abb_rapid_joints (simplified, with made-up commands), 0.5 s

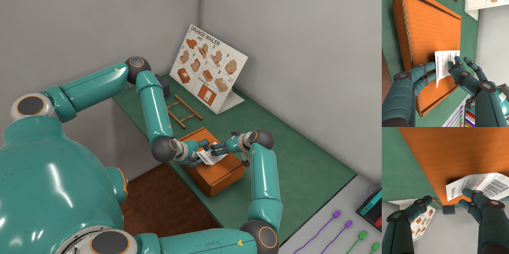R joints 83 41 -52 76 -79 64 46, 582 7 98, 2 68 -73, -100 6 3, 55, tips 0 -35 145, 12 40 148, -12 34 147. L joints 111 33 -91 120 47 -99 -68, 483 7 119, 72 12 -69, 70 -8 71, 31, tips 0 22 146, 12 -26 147, -12 -25 147. Torso joints 434. Base. Camera 84 -444 840, 43 57 -70, 81 -59 2
T_ROB_R: MoveAbsJ [82.8,41.5,-52.4,76.0,-79.0,64.3,46.0], v10, fine, tool0;
T_ROB_R: g_MoveTo 55.1;
T_ROB_R: Set_thumb [0.0,-35.0,145.4];
T_ROB_R: Set_index [11.5,40.4,148.2];
T_ROB_R: Set_middle [-11.5,34.0,146.8];
T_ROB_L: MoveAbsJ [111.2,32.7,-90.8,119.7,47.2,-98.9,-68.3], v10, fine, tool0;
T_ROB_L: g_MoveTo 30.6;
T_ROB_L: Set_thumb [0.0,22.4,145.6];
T_ROB_L: Set_index [11.5,-25.8,147.4];
T_ROB_L: Set_middle [-11.5,-24.7,147.5];
Set_torso [434.3];
Set_base [0.0,0.0,0.0];

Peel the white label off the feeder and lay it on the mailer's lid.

T_ROB_R: MoveAbsJ [81.8,41.5,-53.3,76.9,-81.2,62.6,45.7], v30, fine, tool0;
T_ROB_R: g_MoveTo 40.1;
T_ROB_R: Set_thumb [0.0,-35.5,146.0];
T_ROB_R: Set_index [11.5,26.1,146.7];
T_ROB_R: Set_middle [-11.5,34.1,147.0];
T_ROB_L: MoveAbsJ [113.2,33.1,-88.1,122.8,51.0,-102.0,-67.5], v60, fine, tool0;
T_ROB_L: g_MoveTo 33.9;
T_ROB_L: Set_thumb [0.0,25.4,145.6];
T_ROB_L: Set_index [11.5,-24.8,146.5];
T_ROB_L: Set_middle [-11.5,-24.9,146.0];
Set_base [-0.1,-0.1,0.0];
